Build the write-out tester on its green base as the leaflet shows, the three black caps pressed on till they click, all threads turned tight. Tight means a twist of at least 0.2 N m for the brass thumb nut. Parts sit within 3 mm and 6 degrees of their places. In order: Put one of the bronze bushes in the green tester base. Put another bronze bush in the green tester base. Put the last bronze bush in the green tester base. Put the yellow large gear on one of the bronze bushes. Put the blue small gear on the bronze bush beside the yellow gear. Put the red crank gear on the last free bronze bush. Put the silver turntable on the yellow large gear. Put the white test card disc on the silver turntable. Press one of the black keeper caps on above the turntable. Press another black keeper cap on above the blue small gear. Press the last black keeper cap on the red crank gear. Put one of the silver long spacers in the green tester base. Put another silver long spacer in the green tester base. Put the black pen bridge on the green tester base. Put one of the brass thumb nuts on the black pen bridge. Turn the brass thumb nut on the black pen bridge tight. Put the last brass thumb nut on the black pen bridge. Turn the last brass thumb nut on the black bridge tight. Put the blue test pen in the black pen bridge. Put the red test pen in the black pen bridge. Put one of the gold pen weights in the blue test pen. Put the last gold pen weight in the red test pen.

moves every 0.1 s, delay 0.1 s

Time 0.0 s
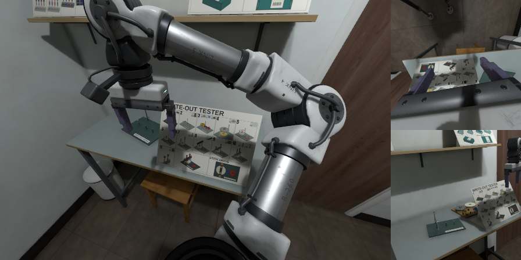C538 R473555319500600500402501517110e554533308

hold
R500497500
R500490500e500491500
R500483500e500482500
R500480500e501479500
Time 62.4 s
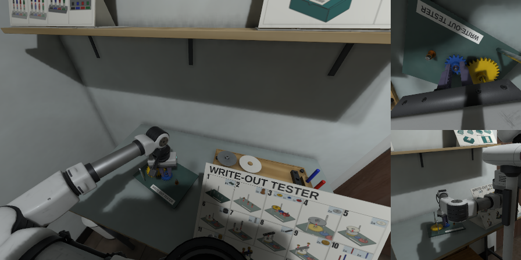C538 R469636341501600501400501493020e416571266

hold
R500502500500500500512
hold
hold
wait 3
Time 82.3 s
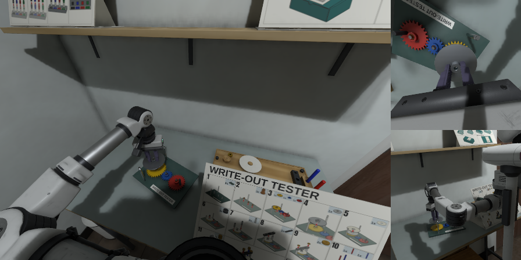C538 R454621350501600501401501489023e417577268

R500510500
R500511500
R500510500
R501510500
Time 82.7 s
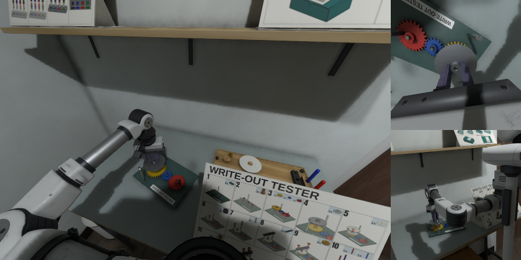C538 R454625350501600501401501489023e416579268

R501511500
R500512500e500511499
R500512500e500510499
R500510500
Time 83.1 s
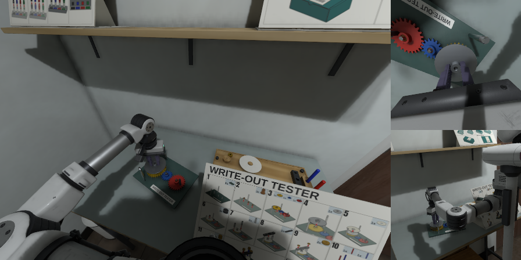C538 R454630350501600501401501489023e417583268

R500507500
hold
hold
hold
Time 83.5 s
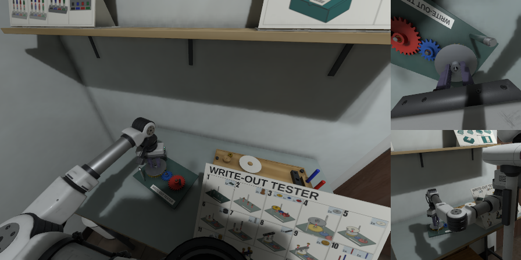C538 R454632350501600501401501489023e417584268

hold
hold
R500501500500500500512
hold
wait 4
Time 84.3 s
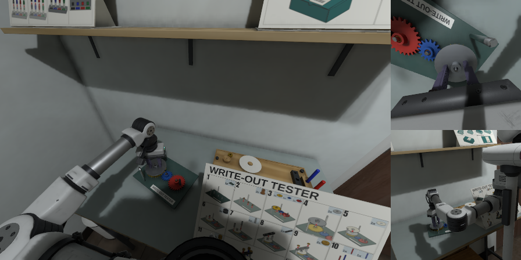C538 R454633350501600501401501489035e417584268

R500495500
R500485500
R503472501500500500540
R508461501500500500540
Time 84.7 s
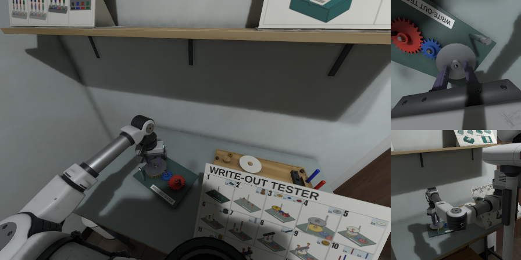C538 R455626350501600501401501489035e417580268

R520464501500500500540e504465510
R536479502500499500540e506468515
R548492502500500500540e509483524
R551498502500500500540e510495528
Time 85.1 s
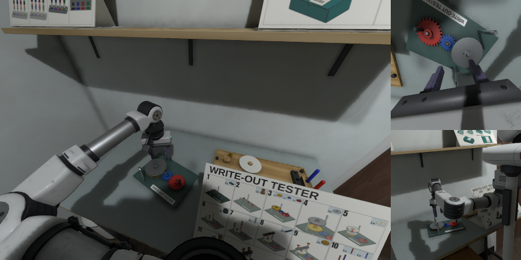C538 R469616351501600501401501489074e419569276

R551500503500500500536
R551500503
R552500503
R552500502
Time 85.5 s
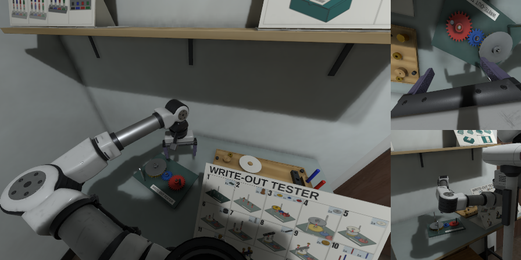C538 R492615352500600501401500488110e426567290

R551500502
R551500503
R551500503
R551500503
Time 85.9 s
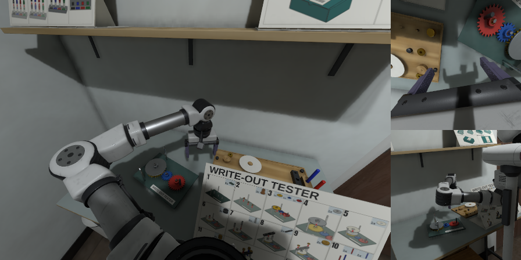C538 R514615353500600500401500489110e437564306

R551500502
R551500502
R551500503
R552500503
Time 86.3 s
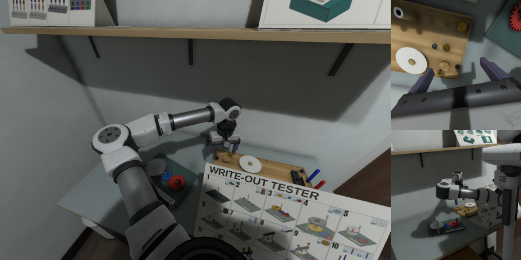C538 R536615354500600500401500489110e453562320

R552501502
R551502502
R548506503
R544511502
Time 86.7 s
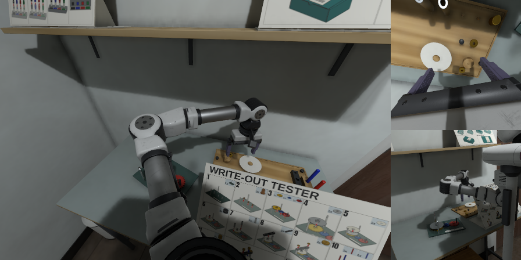C538 R559617355500600500401500489110e471562330

R535516501
R524520501
R513519501
R505515501
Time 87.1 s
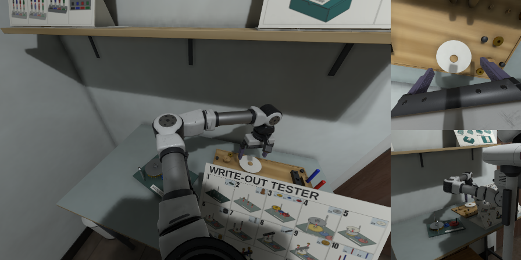C538 R570625355500600500401500489110e482566334

R502509501
R501504500
hold
R499500500
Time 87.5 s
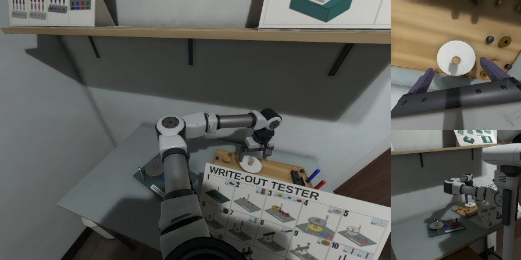C538 R571627355501600500401501489110e482567334

hold
hold
hold
R500507500
R500514500
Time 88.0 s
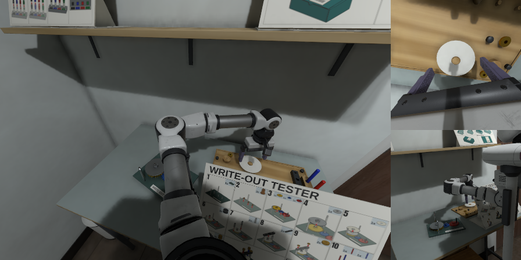C538 R570627356501600500401501489110e482567334

R500517500
R500516500
R500513500
R499509500
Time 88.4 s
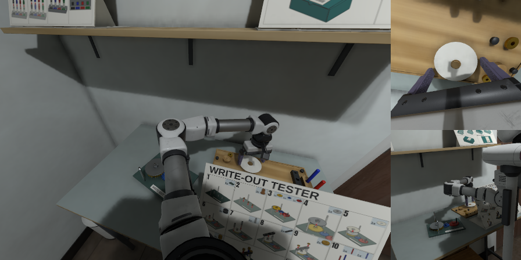C538 R570634356501600500401501488110e482571335

R500505500
hold
hold
hold
